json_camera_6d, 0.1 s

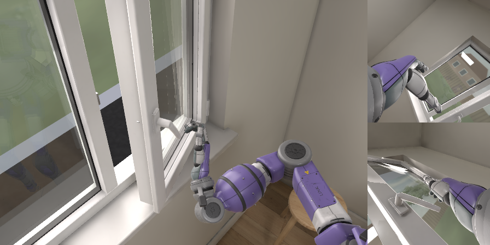R -19 34 989, -78 -62 8, 62 -76 20, 0, tips 64 96 80, 23 81 105, 5 85 111, -13 78 106. L 134 339 407, -40 -61 68, 92 -27 29, 96, tips 15 12 123, 21 -106 124, 4 -106 125, -13 -107 122. Camera 2055, -2 -72 -70
{"right": {"position": [-0.019, 0.034, 0.989], "rotation": [0.061, -0.210, -0.976, 0.618, -0.760, 0.202], "gripper": 0.000, "thumb": [0.064, 0.096, 0.080], "index": [0.023, 0.081, 0.105], "middle": [0.005, 0.085, 0.111], "ring": [-0.013, 0.078, 0.106]}, "left": {"position": [0.134, 0.339, 0.407], "rotation": [-0.010, -0.740, -0.672, 0.918, -0.273, 0.287], "gripper": 0.096, "thumb": [0.015, 0.012, 0.123], "index": [0.021, -0.106, 0.124], "middle": [0.004, -0.106, 0.125], "ring": [-0.013, -0.107, 0.122]}}

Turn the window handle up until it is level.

{"right": {"position": [-0.045, 0.019, 0.990], "rotation": [0.061, -0.210, -0.976, 0.617, -0.761, 0.203], "gripper": 0.000, "thumb": [0.065, 0.096, 0.080], "index": [0.023, 0.077, 0.103], "middle": [0.005, 0.080, 0.109], "ring": [-0.013, 0.074, 0.104]}, "left": {"position": [0.134, 0.339, 0.407], "rotation": [-0.010, -0.740, -0.673, 0.918, -0.273, 0.287], "gripper": 0.096, "thumb": [0.015, 0.012, 0.123], "index": [0.021, -0.106, 0.124], "middle": [0.004, -0.106, 0.125], "ring": [-0.013, -0.107, 0.122]}}
